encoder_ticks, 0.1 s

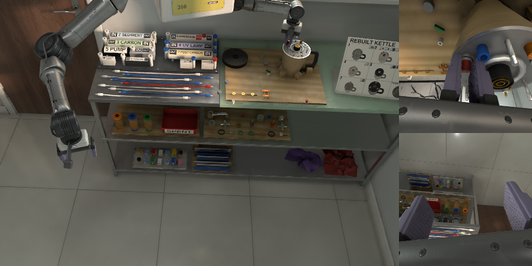R joints 33 62 -36 82 67 -87 8, 491 -539 365, 0 0 -100, 0 -100 0, 94. L joints -41 -1 72 100 48 -86 77, -91 553 199, 14 -8 -99, 52 85 0, 14. Torso joints 693. Base. Camera 1278 -337 1456, -57 17 -80, 26 97 2
2424,2757,1639,2979,2813,1056,2142,94,1576,2034,2868,3180,2594,1064,2923,14,693,0,0,2048

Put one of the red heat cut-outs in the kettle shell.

2424,2757,1639,2979,2813,1056,2142,94,1573,2035,2870,3186,2601,1055,2926,11,693,0,0,2048
